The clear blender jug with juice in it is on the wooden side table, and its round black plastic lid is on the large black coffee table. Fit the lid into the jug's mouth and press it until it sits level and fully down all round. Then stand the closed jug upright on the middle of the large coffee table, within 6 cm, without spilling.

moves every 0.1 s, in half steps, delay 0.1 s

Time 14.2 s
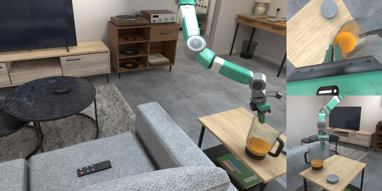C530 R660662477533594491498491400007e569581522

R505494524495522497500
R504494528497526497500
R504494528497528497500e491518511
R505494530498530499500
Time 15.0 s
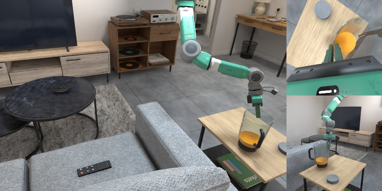C530 R661662489527594477458490410007e565589529

R501496533498538499500
R499496534496540499500e511520522
R499496532498540499500e512516521
R498494528496538499500e515516523
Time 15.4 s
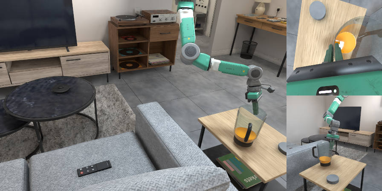C530 R661662495521593471435491425007e566594535

R494494531496540501500e516518525
R494494529498538501500e517516522
R493494525498538501500e517514522
R492496523496536501500e516512520
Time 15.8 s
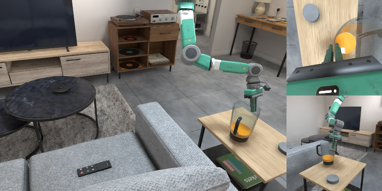C530 R660662501512593466415492449007e569598541

R491496526497534503500e518510518
R492494521499532502500e517510516
R489494520499530502500
R490494517499528502500
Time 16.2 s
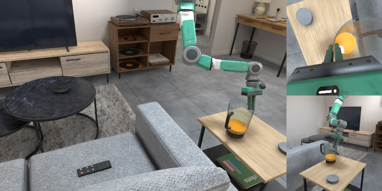C530 R658662506505593464406492468007e571599544

R490496517499526502500
R489494514499522502500
R491494513497518503500
R491494511499516504500
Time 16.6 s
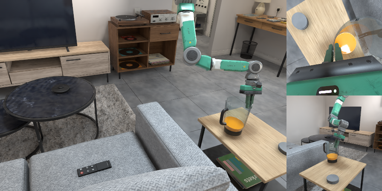C530 R656662509500593464401493484007e572602547

R496494507499514504500
R497494505
R497496503500504506500
R496496501
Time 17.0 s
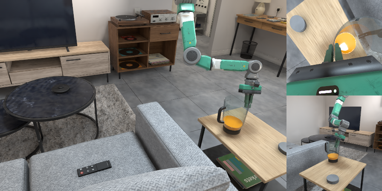C530 R655662511496593464401493492007e573602549

R500498500
R500506500501500504500
R498512501
R500514500
